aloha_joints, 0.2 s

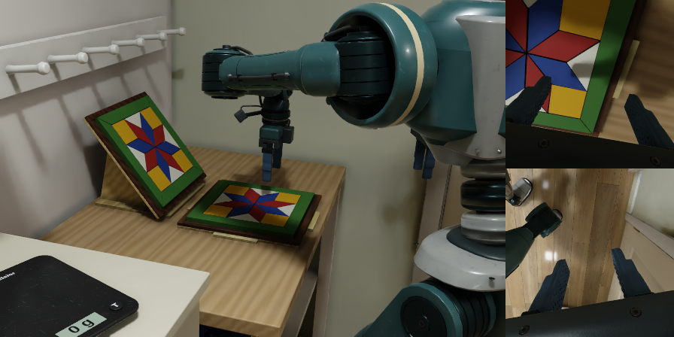R joints 20 53 -37 135 57 -105 -4, 301 -229 109, 0 1 -100, 88 -47 0, 52. L joints 79 16 -99 72 83 -76 100, 519 59 80, 1 0 -100, 67 -74 0, 89. Torso joints 389. Base. Camera -564 813 567, 79 -51 -35, -53 -85 4
[1.380, 0.275, -1.721, 1.264, 1.445, -1.324, 1.753, 0.81, 0.356, 0.929, -0.646, 2.350, 1.002, -1.838, -0.063, 0.47, 0.389, 0.000, 0.000, 0.000]

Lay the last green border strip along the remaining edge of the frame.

[1.470, 0.382, -1.710, 1.563, 1.472, -1.397, 1.931, 0.81, 0.359, 0.928, -0.645, 2.350, 1.005, -1.841, -0.063, 0.47, 0.388, 0.000, 0.000, 0.000]
